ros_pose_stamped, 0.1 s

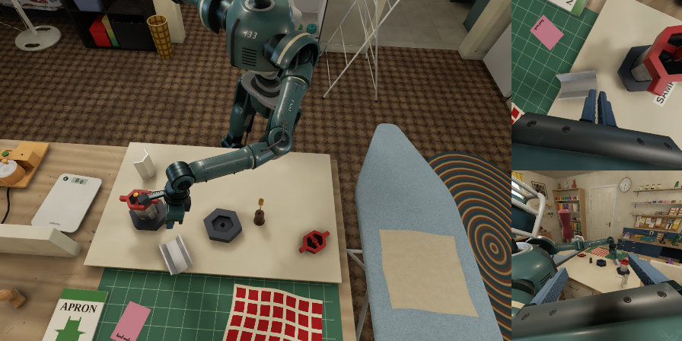R 288 -261 515, 27 96 -12, 94 -24 24, 110. L 675 336 144, 38 -2 -92, -46 -87 -17, 6. Base. Camera 716 764 980, -37 -40 -84, -76 65 2
right_pose: {position: {x: 0.2882, y: -0.2608, z: 0.5151}, orientation: {x: -0.537, y: -0.520, z: -0.575, w: 0.334}}
right_gripper: {position: 0.1100}
left_pose: {position: {x: 0.6749, y: 0.3363, z: 0.1440}, orientation: {x: -0.948, y: 0.252, z: -0.192, w: 0.041}}
left_gripper: {position: 0.0060}
base: {forward: 0.0000, left: 0.0000, turn_left: 0.000}

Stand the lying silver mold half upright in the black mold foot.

left_pose: {position: {x: 0.6624, y: 0.3421, z: 0.1460}, orientation: {x: -0.934, y: 0.316, z: -0.149, w: 0.071}}
left_gripper: {position: 0.0080}
base: {forward: -0.0002, left: 0.0000, turn_left: 0.000}
